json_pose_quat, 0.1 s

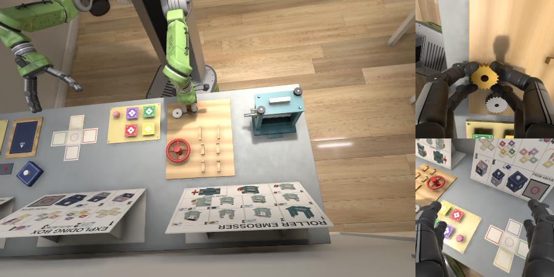R 566 -45 266, 55 56 -62, 74 -67 5, 126, tips 18 -74 147, 18 74 147, -18 74 147, -18 -74 147. L 369 320 23, 0 -1 -100, 92 40 -1, 17, tips 20 15 145, 18 -17 145, -18 -18 145, -18 17 145. Base. Camera 762 632 918, -29 -21 -94, -31 94 -12
{"right": {"position": [0.566, -0.045, 0.266], "rotation": [0.156, -0.819, -0.372, -0.408], "gripper": 0.126, "thumb": [0.018, -0.074, 0.147], "index": [0.018, 0.074, 0.147], "middle": [-0.018, 0.074, 0.147], "ring": [-0.018, -0.074, 0.147]}, "left": {"position": [0.369, 0.320, 0.023], "rotation": [0.001, 0.550, 0.835, -0.004], "gripper": 0.017, "thumb": [0.020, 0.015, 0.145], "index": [0.018, -0.017, 0.145], "middle": [-0.018, -0.018, 0.145], "ring": [-0.018, 0.017, 0.145]}, "base": [0.000, 0.000, 0.000]}

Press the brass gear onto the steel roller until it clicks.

{"left": {"position": [0.369, 0.320, 0.024], "gripper": 0.002, "thumb": [0.018, -0.013, 0.128], "index": [0.018, 0.026, 0.116], "middle": [-0.018, 0.025, 0.116], "ring": [-0.018, -0.026, 0.116]}}
